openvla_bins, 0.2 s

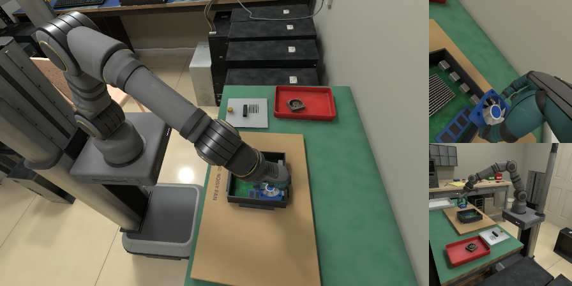R 131 103 497, 11 61 79, 99 0 -13, 30, tips 13 10 104, 13 66 105, 5 37 53. Base. Camera 574, -11 -61 -79

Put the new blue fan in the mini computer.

128 108 158 129 135 136 46 128 128 128 128 128 128 128 128 128 128 128 128
